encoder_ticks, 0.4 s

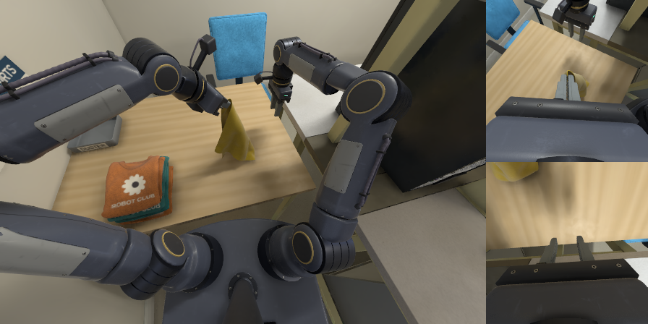R joints -2 41 14 62 -29 83 -83, 579 -189 118, 0 1 -100, 98 17 0, 38. L joints 33 12 77 102 -30 48 -6, 439 14 276, 50 -47 -73, -78 -60 -14, 2. Torso joints 386. Base. Head -5 58. Camera 41 -6 585, 53 -5 -85, -9 -100 0
2031,2516,2209,2755,1722,2995,1109,38,2428,2182,2927,3205,1708,2590,1980,2,386,0,0,2048,1992,2708

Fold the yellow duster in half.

2031,2516,2209,2754,1722,2996,1109,38,2321,2311,2800,3126,1611,2683,1972,0,386,0,0,2048,1992,2708
